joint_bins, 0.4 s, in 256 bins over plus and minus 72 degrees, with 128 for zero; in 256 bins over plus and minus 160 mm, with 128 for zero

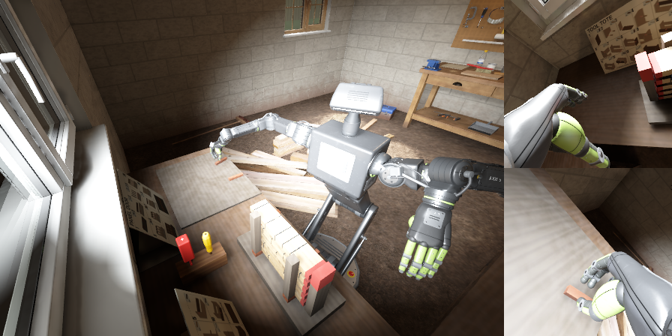R joints 117 112 -122 89 45 -71 73, 247 -735 59, -1 1 -100, 10 -99 -1, 23, tips 15 28 124, 24 66 125, 6 66 125, -10 40 66, -21 39 59. L joints 7 110 23 117 96 -82 48, 385 381 361, 0 0 -100, -97 -26 0, 96, tips 15 12 123, 21 -106 124, 4 -106 125, -13 -107 122, -28 -104 102. Torso joints 407. Base. Camera 904 389 896, -52 -62 -59, -75 67 -3

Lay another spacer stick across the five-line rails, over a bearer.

127 127 120 125 127 136 133 61 128 128 128 128 128 128 128 128 128 128 128 128 128 128 128 128 128 128 128 128 128 128 255 128 128 128 128 128 128 128 128 128 128 128 128 128 128 128 128 128 128 128
